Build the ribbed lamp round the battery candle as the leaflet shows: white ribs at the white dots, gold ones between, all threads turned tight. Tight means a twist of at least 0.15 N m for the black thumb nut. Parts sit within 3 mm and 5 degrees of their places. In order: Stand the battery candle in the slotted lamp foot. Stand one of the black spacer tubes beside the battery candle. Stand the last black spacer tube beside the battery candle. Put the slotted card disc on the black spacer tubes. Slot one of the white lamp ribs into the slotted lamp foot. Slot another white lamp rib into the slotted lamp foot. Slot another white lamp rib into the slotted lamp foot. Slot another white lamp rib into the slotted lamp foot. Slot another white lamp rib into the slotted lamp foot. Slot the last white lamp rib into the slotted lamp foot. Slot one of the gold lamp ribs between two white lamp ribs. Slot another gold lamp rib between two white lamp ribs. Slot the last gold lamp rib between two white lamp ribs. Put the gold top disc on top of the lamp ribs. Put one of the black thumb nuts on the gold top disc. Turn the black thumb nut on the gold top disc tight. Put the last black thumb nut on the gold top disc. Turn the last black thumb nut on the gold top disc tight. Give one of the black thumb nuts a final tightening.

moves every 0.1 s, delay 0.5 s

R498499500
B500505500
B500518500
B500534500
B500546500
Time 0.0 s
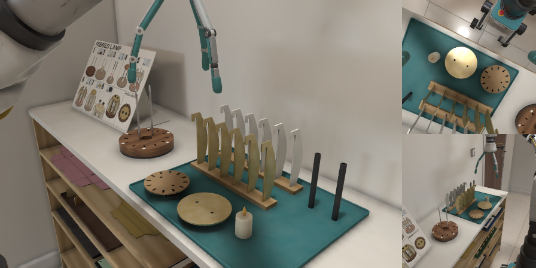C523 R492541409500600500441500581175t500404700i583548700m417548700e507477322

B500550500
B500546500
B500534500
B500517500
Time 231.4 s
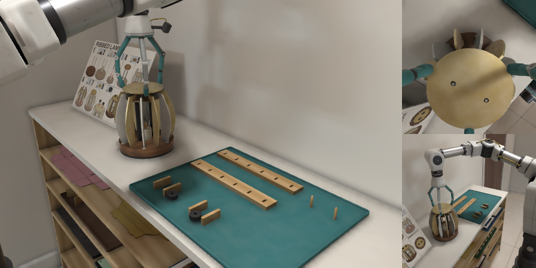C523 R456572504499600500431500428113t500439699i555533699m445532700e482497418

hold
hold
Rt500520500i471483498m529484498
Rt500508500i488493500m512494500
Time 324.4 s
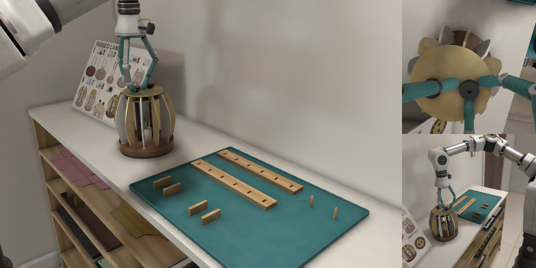C523 R451571499500600500406500465031t500477699i521509699m482510699e480488415

R513491516
R520496523499500499500
R520501523
R515507517
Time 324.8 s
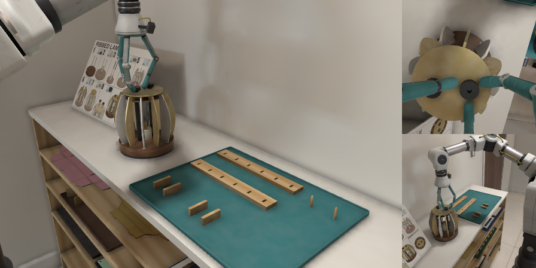C523 R451569499500600500406500465035t500476699i521511699m479512699e480487415

R508512510
R503514504
R500511502
hold
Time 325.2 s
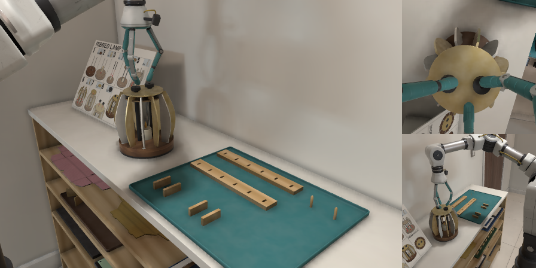C523 R456566505500600500406500465035t500476699i521511699m479512699e477489419

hold
hold
R499500500
hold
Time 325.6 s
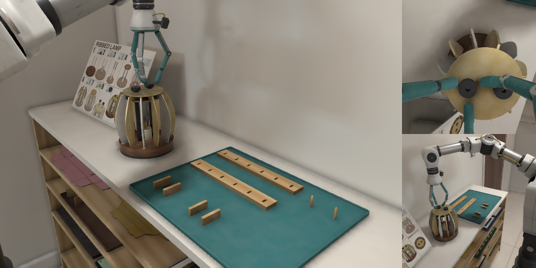C523 R460570508500600500406500465035t500476699i521511699m479512699e477492421

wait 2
R498499500500504500500t500504500i496498500m504498500
R498499500500508500500
R498499500500511500500i496498500
R498499500500511500500t500504500i496498500m504498500
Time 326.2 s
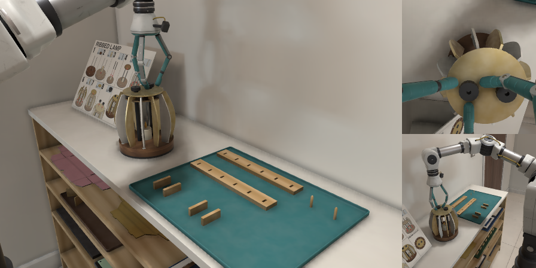C523 R460571509500600500406500465035t500476699i521511699m479512699e477492421

R498499500500511500500i496498500
R498499500500512500500t500504500m503498500
R498499500500512500500t500504499i493496498m506496498
R499499500500512500500t500510496i485492494m514491494
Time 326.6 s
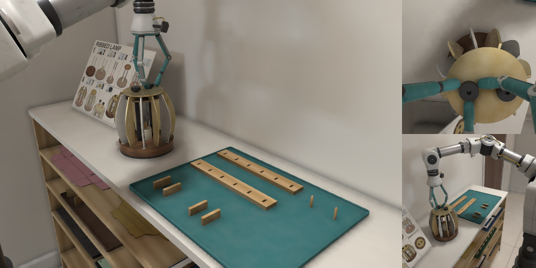C523 R460571509500600500404500472027t500480699i517510699m483510699e477492421

R499499500500512500500t500515494i479489491m520488491
R499499500500512500500m519488492
R499499500500512500500m517487492
R498498500500512500500m516486493
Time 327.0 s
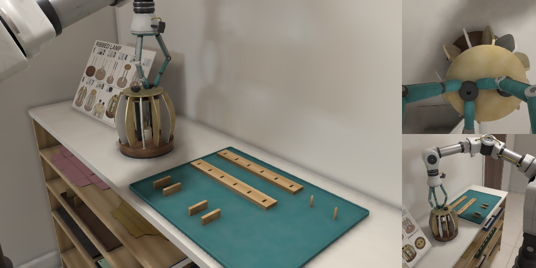C523 R460571508500600500401500486023t500482699i515508700m484509700e477491421

R498498500500512500500i479491492m516485493
R498498500500511500500
R499499499500509500500i478493492m514483493
R499499499500507499500
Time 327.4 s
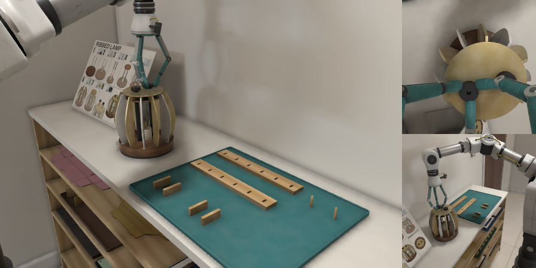C523 R460571509500600500400500499020t500484698i515507699m487511698e477491421

R499498499500505499500i477495492m512482493
R498498499500505500500
R499499499500504500500m512481493
R499499499500504500500
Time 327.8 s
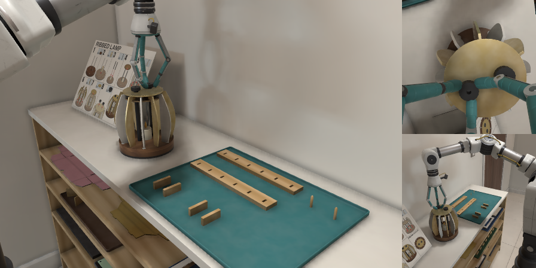C523 R460571509500600500401500512020t500483698i516506699m488511698e477490421

R498499500500500500500i477495492m512480493
hold
hold
Ri477496492m512480493
